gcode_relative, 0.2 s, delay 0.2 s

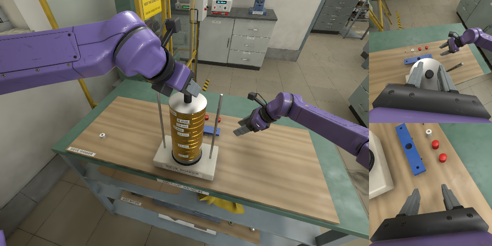R 670 -133 922, 21 53 -82, 93 -36 0, 55. L 518 70 1191, 61 -36 -70, -51 -86 0, 38. Base. Camera 132 14 1434, 71 12 -69, 17 -99 0

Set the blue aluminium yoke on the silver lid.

T2 G91 G1 X-0.1 Y-0.1 Z1.0
